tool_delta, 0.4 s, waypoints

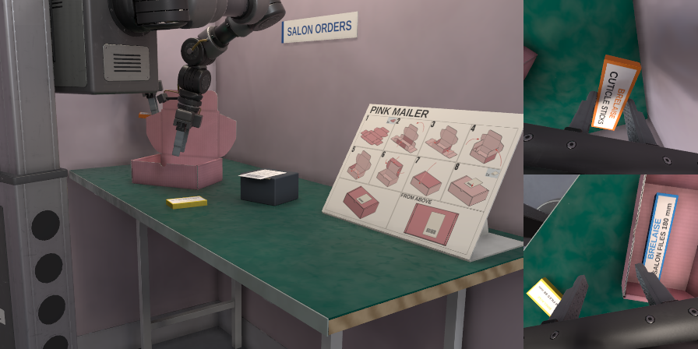R -240 217 1547, -24 97 2, 3 -1 100, 69. L -387 141 1962, 16 98 14, -9 -13 99, 39. Base. Camera 338, 0 18 98, 100 0 0

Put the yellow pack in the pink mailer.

R461388500512501460509 L521474425504509588498 B500500500
